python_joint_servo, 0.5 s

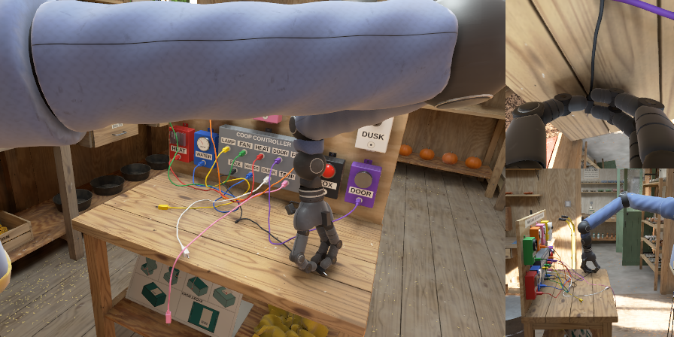R joints 104 52 -125 105 -79 -3 161, 681 -479 13, -9 -25 -96, 94 -33 0, 5, tips 0 -15 158, 15 11 158, -15 13 160. Torso joints 722. Base. Camera -6 -683 542, 80 48 -37, 54 -84 8
arm.servo_j([1.813, 0.901, -2.188, 1.829, -1.384, -0.056, 2.804])
arm.gripper.move(0.005)
arm.move_thumb(0.000, -0.015, 0.158)
arm.move_index(0.015, 0.011, 0.158)
arm.move_middle(-0.015, 0.013, 0.160)
torso.move(0.722)
base.move(0.000, 0.000, 0.000)

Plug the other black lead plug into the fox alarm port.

arm.servo_j([1.929, 0.912, -2.203, 1.914, -1.375, -0.085, 2.411])
arm.gripper.move(0.000)
arm.move_thumb(0.000, -0.001, 0.150)
arm.move_index(0.015, 0.002, 0.154)
arm.move_middle(-0.015, -0.001, 0.153)
